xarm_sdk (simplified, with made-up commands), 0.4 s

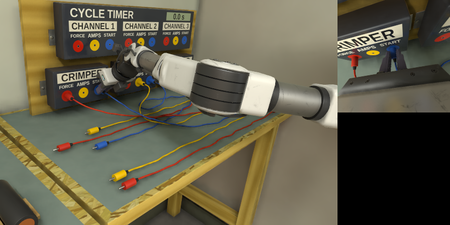R 978 -107 73, 71 -27 -65, -37 -93 -1, 15. Base. Camera 474 673 378, 29 -88 -38, -93 -35 9
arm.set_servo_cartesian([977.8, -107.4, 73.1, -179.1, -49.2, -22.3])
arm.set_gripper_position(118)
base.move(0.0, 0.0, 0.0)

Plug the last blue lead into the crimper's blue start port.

arm.set_servo_cartesian([977.1, -107.0, 73.2, -179.1, -49.2, -22.3])
arm.set_gripper_position(203)
